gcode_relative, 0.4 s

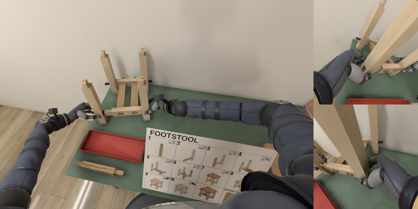R 557 -67 90, 8 71 -70, 99 -16 -4, 30, tips 14 23 124, 23 68 126, 5 68 125, -10 43 56, -22 42 51. L 592 173 88, -15 -89 -43, -99 16 2, 30, tips 16 -24 124, 22 -69 125, 4 -69 125, -13 -69 121, -28 -66 109. Base. Head -14 54. Camera 123 -17 717, 58 -14 -81, -24 -97 0

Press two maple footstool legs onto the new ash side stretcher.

T1 G91 G1 X0.0 Y0.0 Z0.0 A0.0 B0.0 C0.0 S14.9
T2 G91 G1 X1.8 Y-1.3 Z-5.6 A-2.3 B-1.0 C-2.0 S15.2
T2 M100 (thumb) -1.3 0.0 -0.3
T2 M100 (middle) -0.4 1.3 -1.0
